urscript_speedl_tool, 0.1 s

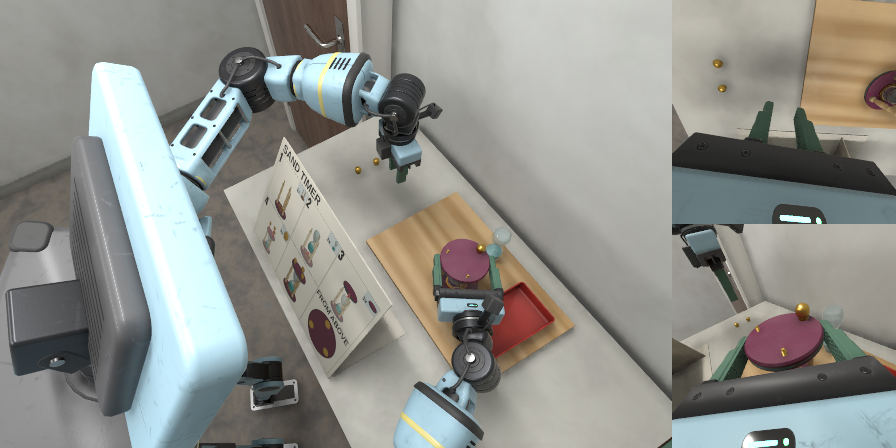R 183 753 329, 8 14 99, 100 1 -8, 95. L 66 729 546, 0 100 0, 33 0 -94, 30. Base. Camera 886, -9 86 50, 100 10 0

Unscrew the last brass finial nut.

speedl(in_tool([0.000, 0.000, 0.000, 0.00, 0.00, 0.00]), a=5) # right
rq_move(60) # right
speedl(in_tool([0.083, 0.211, -0.063, 0.06, 0.00, 0.50]), a=5) # left
rq_move(185) # left
set_base([0.000, 0.000, 0.00])
